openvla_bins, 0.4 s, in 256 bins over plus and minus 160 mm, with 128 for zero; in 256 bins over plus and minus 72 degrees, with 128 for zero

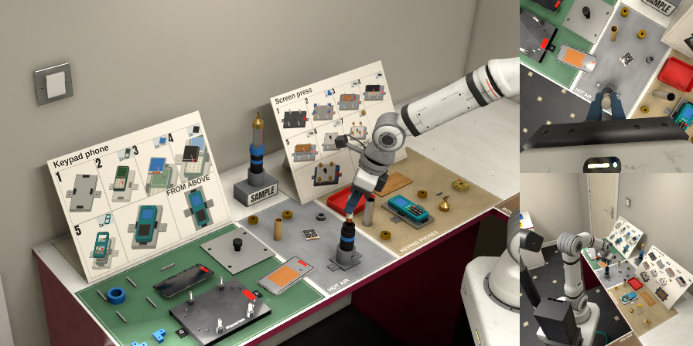R 213 76 1841, -32 74 59, 29 -51 81, 14. Base. Camera 1223, 3 -84 -54

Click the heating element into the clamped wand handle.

128 142 137 127 127 127 1 128 128 128
